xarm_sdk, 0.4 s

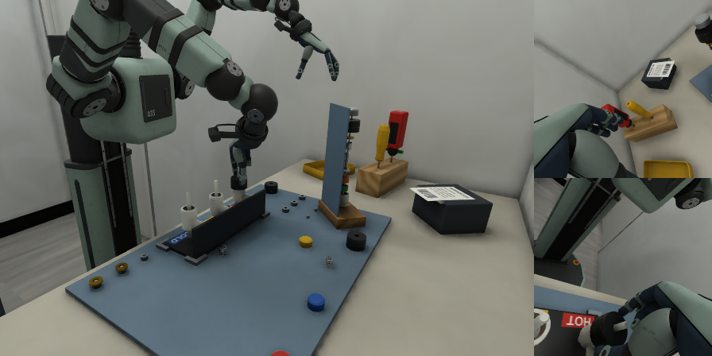R 452 -187 106, 0 0 -100, -58 82 1, 27, tips 13 12 105, 12 67 106, 5 36 62, -8 34 55. L 571 115 318, 0 0 -100, -100 0 0, 81, tips 13 10 103, 18 -89 104, 3 -89 105, -11 -90 102. Base. Camera 691 -817 352, -25 91 -34, 96 27 2
right.set_servo_cartesian([452.1, -186.6, 106.1, 179.7, 0.0, -144.7])
right.set_gripper_position(288)
right.move_thumb(12.5, 11.9, 104.6)
right.move_index(12.3, 67.2, 105.7)
right.move_middle(5.4, 36.4, 61.9)
right.move_ring(-8.2, 33.9, 55.2)
left.set_servo_cartesian([571.0, 114.7, 318.3, 179.8, 0.0, -90.0])
left.set_gripper_position(850)
left.move_thumb(12.6, 10.3, 103.3)
left.move_index(17.8, -89.0, 104.3)
left.move_middle(3.3, -89.5, 105.3)
left.move_ring(-10.6, -90.1, 102.1)
base.move(0.0, 0.0, 0.0)

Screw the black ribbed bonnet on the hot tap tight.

right.set_servo_cartesian([451.7, -186.2, 104.6, 179.7, 0.0, -144.7])
right.set_gripper_position(190)
right.move_thumb(12.6, 17.9, 104.2)
right.move_index(12.3, 60.9, 105.8)
right.move_middle(5.4, 36.5, 61.8)
right.move_ring(-7.9, 33.8, 54.7)
left.set_servo_cartesian([570.9, 114.6, 318.4, 179.9, -0.1, -90.0])
